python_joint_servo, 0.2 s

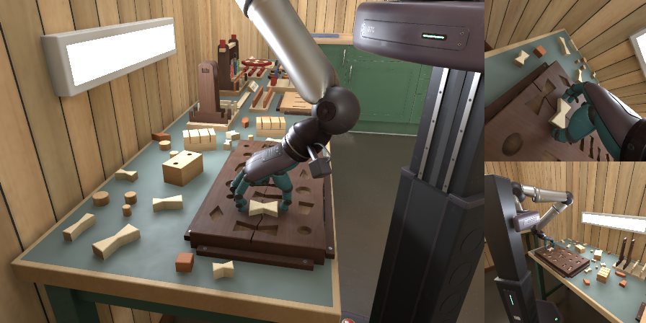R joints 48 95 26 127 17 -84 -43, 315 -87 54, -11 -20 -97, 87 -49 0, 67, tips 15 6 124, 24 89 125, 6 87 125, -10 42 63, -21 39 58. Torso joints 958. Base. Camera 583 432 429, -36 -83 -43, -92 40 -1
arm.servo_j([0.833, 1.663, 0.456, 2.212, 0.302, -1.467, -0.753])
arm.gripper.move(0.067)
arm.move_thumb(0.015, 0.006, 0.124)
arm.move_index(0.024, 0.089, 0.125)
arm.move_middle(0.006, 0.087, 0.125)
arm.move_ring(-0.010, 0.042, 0.063)
arm.move_little(-0.021, 0.039, 0.058)
torso.move(0.958)
base.move(0.000, 0.000, 0.000)

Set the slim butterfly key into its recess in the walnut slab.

arm.servo_j([0.836, 1.647, 0.464, 2.225, 0.310, -1.465, -0.757])
arm.gripper.move(0.068)
arm.move_index(0.024, 0.088, 0.125)
arm.move_ring(-0.010, 0.042, 0.064)
